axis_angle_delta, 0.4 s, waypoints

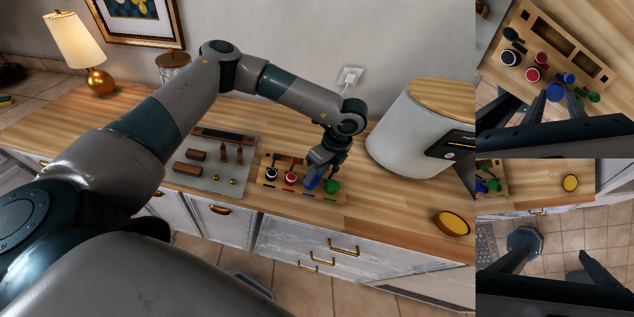R 370 -426 1226, 0 0 -100, 0 -100 0, 128. L 546 -23 993, 0 0 -100, 86 -50 0, 44. Base. Head 30 50. Camera 122 36 1504, 56 32 -77, 50 -87 0

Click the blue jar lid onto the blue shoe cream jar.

right position: 0.0 0.0 0.0; rotation: -0.83 -0.54 -0.08 0.1
left position: 0.1 0.0 -1.2; rotation: -0.90 -0.43 -0.02 0.1; gripper: 3.5
base: 0.0 0.0 0.0
